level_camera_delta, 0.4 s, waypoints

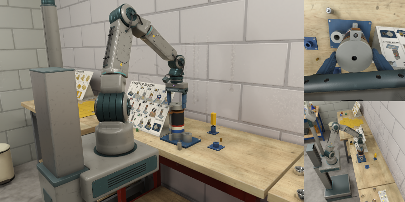R 121 308 1224, 0 100 -1, -78 0 62, 77. Base. Camera 500, -1 22 97, 100 3 0

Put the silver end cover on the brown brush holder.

R501509500500500500490 B500500500
